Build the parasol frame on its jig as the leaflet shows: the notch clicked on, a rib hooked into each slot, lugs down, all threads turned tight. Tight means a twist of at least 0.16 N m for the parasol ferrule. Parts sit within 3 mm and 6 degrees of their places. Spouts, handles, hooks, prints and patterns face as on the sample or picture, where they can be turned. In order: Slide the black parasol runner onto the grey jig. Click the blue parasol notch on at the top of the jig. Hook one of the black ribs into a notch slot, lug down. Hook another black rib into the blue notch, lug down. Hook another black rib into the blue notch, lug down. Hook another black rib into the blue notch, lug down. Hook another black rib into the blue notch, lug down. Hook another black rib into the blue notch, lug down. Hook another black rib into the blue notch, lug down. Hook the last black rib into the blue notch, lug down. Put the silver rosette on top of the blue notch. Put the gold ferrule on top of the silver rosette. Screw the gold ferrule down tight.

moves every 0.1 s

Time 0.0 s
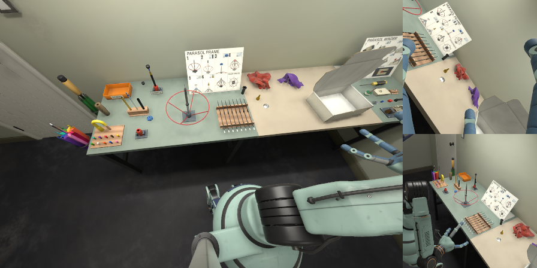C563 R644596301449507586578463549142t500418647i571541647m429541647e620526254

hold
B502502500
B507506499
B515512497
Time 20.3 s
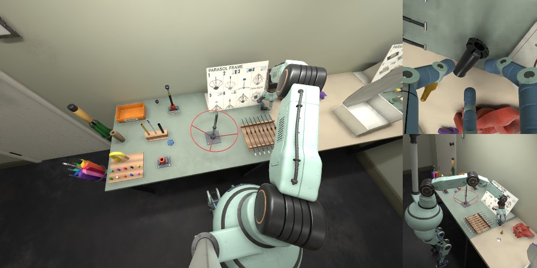C563 R620681401526597500499500600044t500469646i526515646m474515646e582574332

R500505499
R500505500
R500506500
R500506500
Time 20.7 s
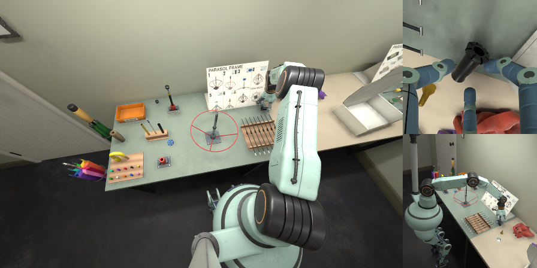C563 R620684401526596500499500600044t500469646i526515646m474515646e582575333

R500505500
R500505500
R500506500
R500506500
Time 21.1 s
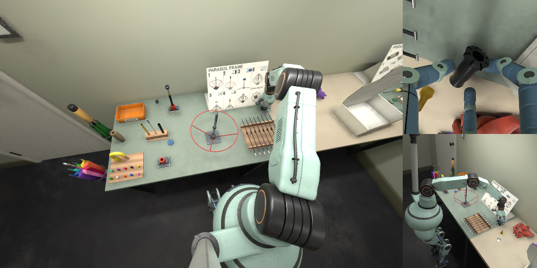C563 R620686401526597500499500600044t500469646i526514646m474515646e582577333

R500506500
R501499499i501501501
R501498499i502502502
hold
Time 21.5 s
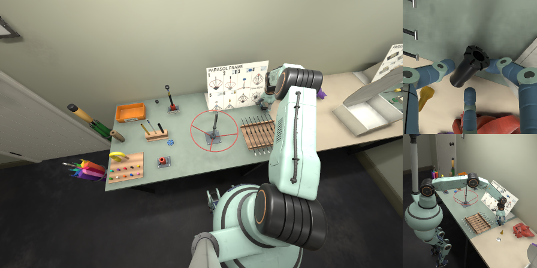C563 R620686401526597500499500600044t500469646i526515647m474515646e582577333

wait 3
Rt500504500i496497500m504498500
R500501500500501500500
Rt500504500i496497500m504498500
Rt500504500i496498500m504498500
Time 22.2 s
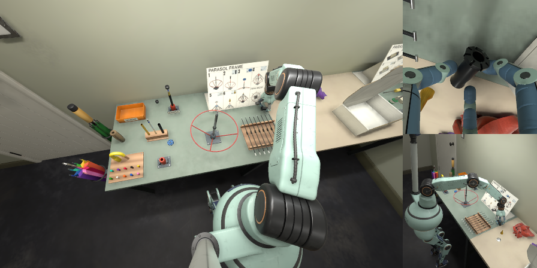C563 R620686401526597500500500600036t500473646i522513647m477513646e582577333

Rt500504500i496498500m504498500
Rt500504500i495498500m504498500
Rt500499500i495497500m504497500
R501501500i500499500m504497500
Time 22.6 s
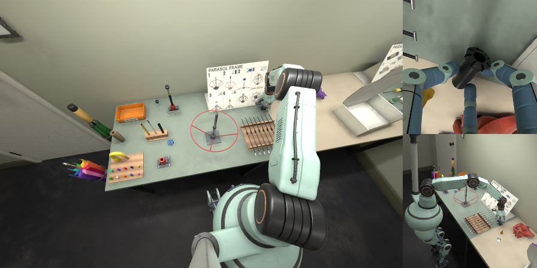C563 R620686401526597500500500600029t500476647i518511647m481512647e582577333

Rm504497500
R501502500m504497500
Rm504497500
R500502499m505497500
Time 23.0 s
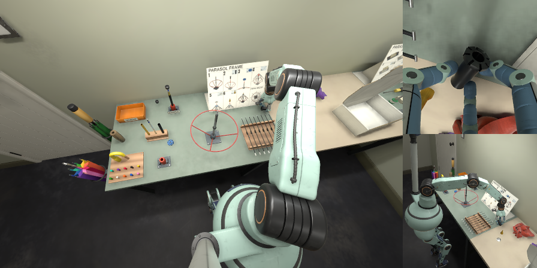C563 R620687401526597500500500600027t500474647i518510647m485509647e582578333

Ri499500500m501499499
Rt500505498i494496497m506496496
Rt500509497i489493495m510493494
R500501500t500511496i487492494m513491493
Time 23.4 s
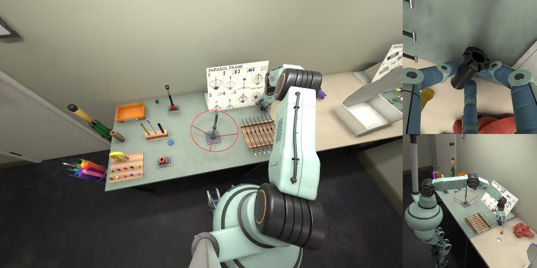C563 R620687401526597500500500600023t500475646i515509645m487508646e582578333

Rt500511496i490494495
Ri493495496m510491494
R500501500t500512496i495495497m509491494
Rm508491494
hold
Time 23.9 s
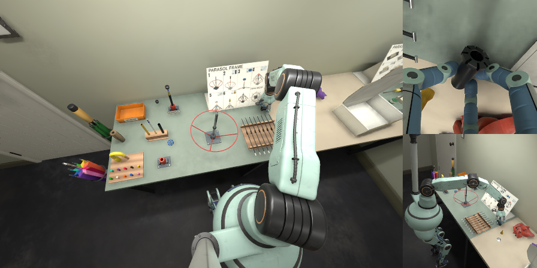C563 R620687401526596500500500600019t500475646i512508644m489508645e582578333

R500502500
Rt500511496i496494497m508490495
R500501500
Ri497493497m507489494
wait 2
